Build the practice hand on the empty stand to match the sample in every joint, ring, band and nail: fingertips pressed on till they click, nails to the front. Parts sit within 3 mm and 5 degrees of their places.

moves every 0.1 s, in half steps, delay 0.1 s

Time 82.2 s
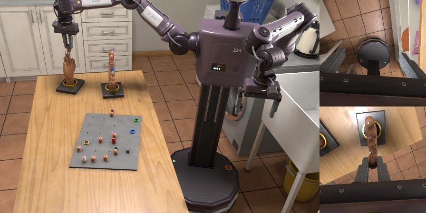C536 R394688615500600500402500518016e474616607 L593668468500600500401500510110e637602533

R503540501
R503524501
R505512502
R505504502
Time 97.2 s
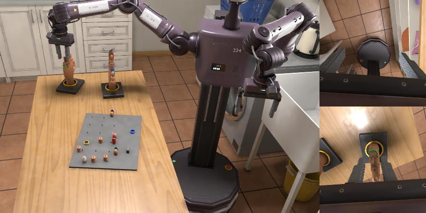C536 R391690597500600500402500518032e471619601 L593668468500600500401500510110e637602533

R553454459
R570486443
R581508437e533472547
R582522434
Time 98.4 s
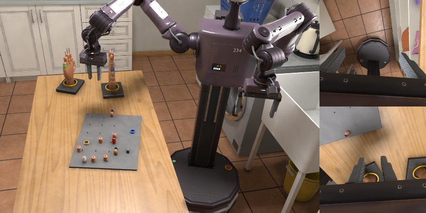C536 R438697556499600500402499518032e481613617 L593668468500600500401500510110e636602533

R579538438
R577540438e479506463
R579540438e480504452
R579540438e471520447
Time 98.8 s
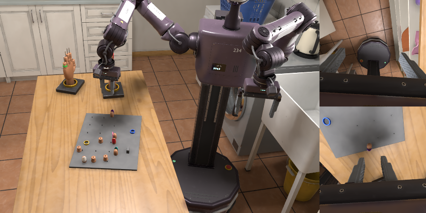C536 R454706542500600500402500518032e477615612 L593668468500600500401500510110e636602533

R576540437e465530443
R575542437e468532433
R575544439e473530425
R570544443e482524424
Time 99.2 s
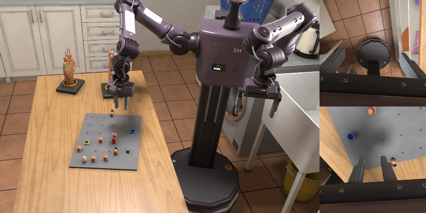C536 R471716527500600500402500518032e470620600 L593668468500600500401500510110e637602533

R561544451e491516426
R542540469e496514444
R522532485e493518466
R509516496e494516485
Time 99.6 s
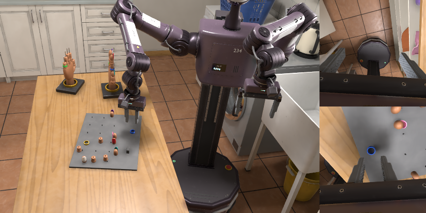C536 R482725518500600501402500518032e468624585 L593668468500600500401500510110e637602533

R503502501
hold
hold
hold
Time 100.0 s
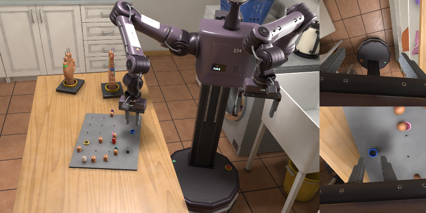C536 R483727517500600500402500518032e467626584 L593668468500600500401500510110e637602533

hold
R499498503
hold
hold
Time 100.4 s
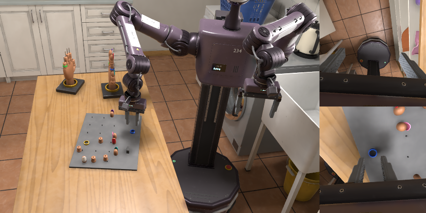C536 R482727517500600500402500518032e467626584 L593668468500600500401500510110e636602533

hold
R503520503
R503540503
R501548504
R501546504
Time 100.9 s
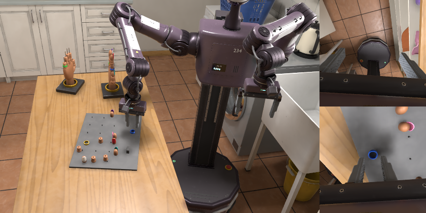C536 R482733517500600500402500518032e466629581 L593668468500600500401500510110e636602533

R503530503
R503512501
R503502501
hold
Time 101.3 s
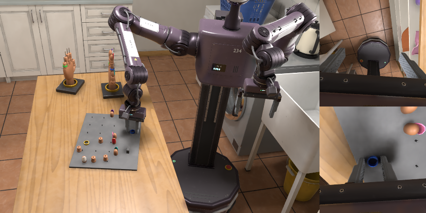C536 R482739517500600500402500518032e466631580 L593668468500600500401500510110e637602533

hold
R501498504500500500468
hold
hold
hold
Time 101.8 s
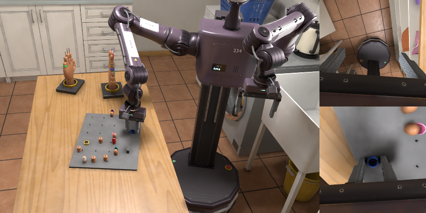C536 R483739517500600500402500518032e465631580 L593668468500600500401500510110e636602533

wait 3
R501498502
hold
hold
R498476505
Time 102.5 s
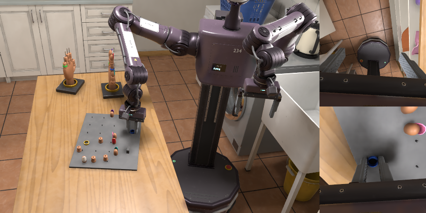C536 R482739517500600500402500518022e465631580 L593668468500600500401500510110e636602533

R492452512
R471436526503500501500
R451432545504500500500e505480554
R437432554504500500500e510474560
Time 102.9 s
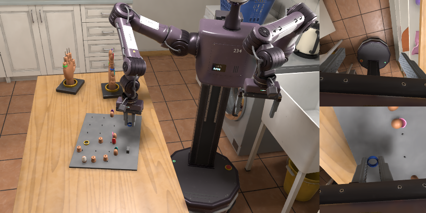C536 R478728521500600501402500518022e465629586 L593668468500600500401500510110e637602533

R432436558504500500500e519464555
R431440561506500500500e536442544
R430442563506500500500e541440536
R432444564506500500500e536456531
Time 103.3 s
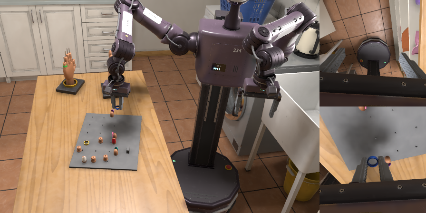C536 R462715534501600504402500518022e470620600 L593668468500600500401500510110e637602533

R432444564e531464525
R433444566506500500500
R433446566506500500500
R434450568506500500500
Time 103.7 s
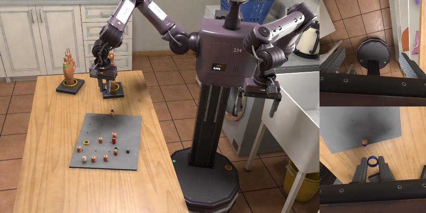C536 R447703548502600508402500518022e478611607 L593668468500600500401500510110e637602533

R433452571506500500500
R434456574508500499500
R435460576506500500500
R436464578506500500500
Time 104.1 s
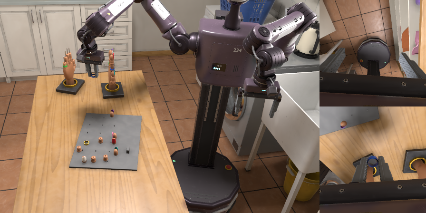C536 R432693563503599512402501517022e483606607 L593668468500600500401500510110e637602533

R434468581506500500500
R434472581507500502500
R435474583507500502500
R438476586506500500500
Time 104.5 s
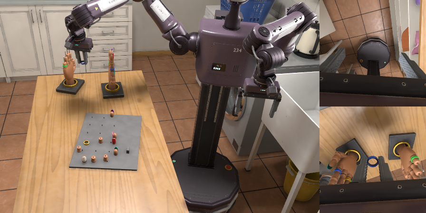C536 R417686581503599517402500518022e484604602 L593668468500600500401500510110e637602533

R438476586504500500500e480514454
R441476587504500500500
R444476588504500500500
R447484585504500500500
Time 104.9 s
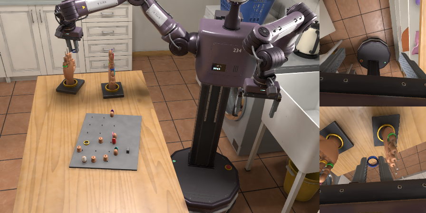C536 R403681600504598520402500517022e480607593 L593668468500600500401500510110e637602533

R453492578
R468506557504500500500
R485514534
R497510514
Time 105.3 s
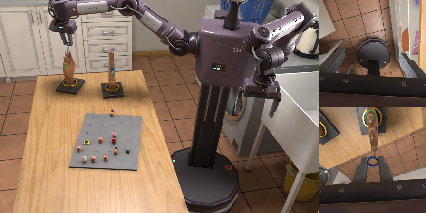C536 R394681614505597523402501518022e473616590 L593668468500600500401500510110e637602533

R502502506501500502500
hold
R503498501
R503502501
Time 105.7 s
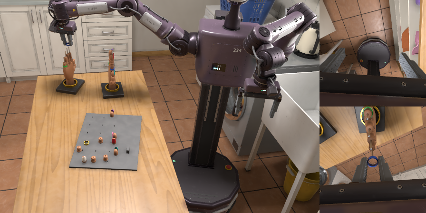C536 R393682615504597524402500518022e472617590 L593668468500600500401500510110e637602533

R502516499
R503532497
R504540499
R504540500
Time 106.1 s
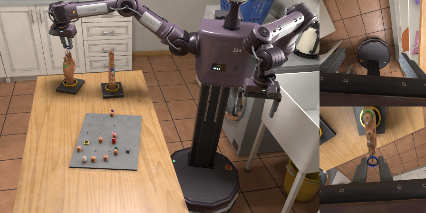C536 R393687614504597524402500517022e471618592 L593668468500600500401500510110e637602533

R504530500
R503518503
R504506505
R505502507
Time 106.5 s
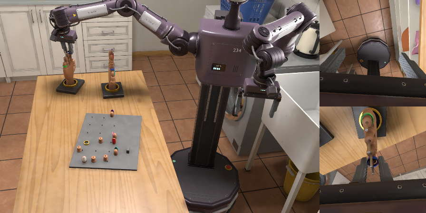C536 R393693615504597524402500518022e471619594 L593668468500600500401500510110e637602533

R505500507
R505502507
R503504503
R503508501
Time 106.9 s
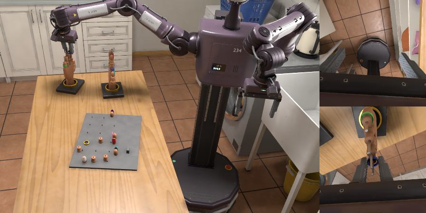C536 R394693615504597524402500518022e471619595 L593668468500600500401500510110e637602533

hold
R503500501
hold
hold
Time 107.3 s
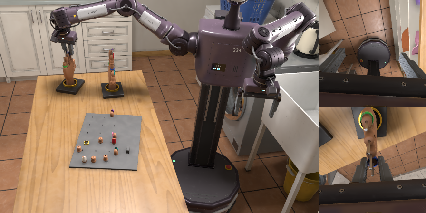C536 R393695615504597524402500518022e470620596 L593668468500600500401500510110e637602533

hold
hold
hold
R505498502
